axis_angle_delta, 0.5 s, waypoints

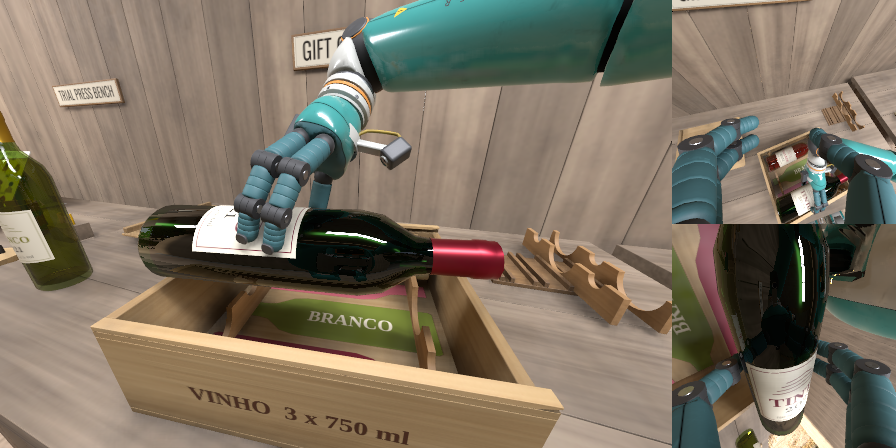R 359 137 169, -64 18 -75, -77 -13 63, 68, tips 0 -49 145, 12 36 147, -12 36 147. L 504 213 558, 68 -20 -71, -29 -96 0, 55, tips 0 37 145, 12 -35 147, -12 -35 147. Base. Head 19 21. Camera 197 30 255, 89 30 -35, 32 -95 0

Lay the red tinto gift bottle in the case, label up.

right position: -0.5 -0.2 -6.1; rotation: 0.78 0.62 0.02 1.1; gripper: 5.3; thumb: 0.0 3.6 -0.7; index: 0.0 -2.6 -0.7; middle: 0.0 -2.7 -0.8
left position: -0.1 -0.1 0.0; gripper: 5.5; thumb: 0.0 -0.1 0.0; index: 0.0 0.0 0.0; middle: 0.0 0.0 0.0
base: 0.0 0.0 0.0
head: -0.2 0.0
